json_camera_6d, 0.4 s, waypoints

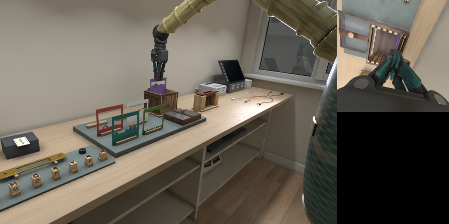R -54 -195 1229, -6 95 31, -74 -25 62, 1. Camera 424, 7 -95 -32
{"arm": {"position": [-0.054, -0.195, 1.229], "rotation": [-0.664, 0.193, -0.722, -0.745, -0.254, 0.617], "gripper": 0.001}}

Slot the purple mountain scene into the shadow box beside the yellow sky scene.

{"arm": {"position": [-0.056, -0.148, 1.245], "rotation": [-0.665, 0.198, -0.721, -0.744, -0.260, 0.615], "gripper": 0.000}}
